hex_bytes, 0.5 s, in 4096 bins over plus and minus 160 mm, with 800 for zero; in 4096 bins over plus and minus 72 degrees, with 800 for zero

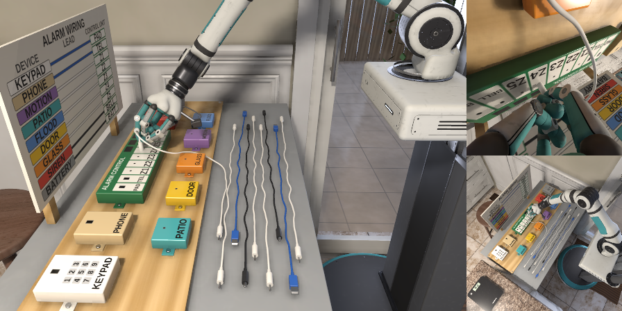R -251 465 921, -56 72 -41, -68 -68 -27, 16, tips 0 31 90, 6 3 140, -1 -6 126, -7 7 144, 16 6 106. Base. Camera 1377, -1 49 87, 100 1 0

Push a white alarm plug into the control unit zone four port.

80D8677C2800800800E31800800800800800800800800800800800800800800800800800800
